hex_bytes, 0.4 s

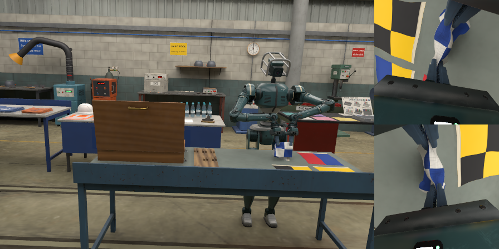R 708 554 2052, 13 93 -34, 0 -34 -94, 4. L 802 550 2045, -15 92 -35, 1 36 93, 4. Base. Camera 663, 1 20 98, 100 -3 0

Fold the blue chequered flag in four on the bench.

7F285983B5928037AEF387FB7B083EA8780284FFFF800800800
